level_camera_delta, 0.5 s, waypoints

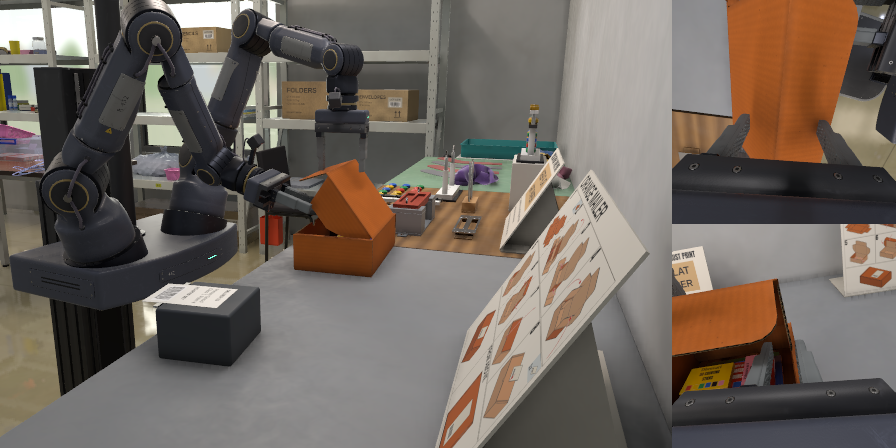R -54 238 1143, 90 31 -30, -34 6 -94, 26. L 14 173 1256, 0 100 0, -96 0 27, 80. Base. Camera 1195, 0 24 97, 100 -1 0

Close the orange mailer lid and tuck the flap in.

R486497458522479520474 L500500500500500500500 B499500500
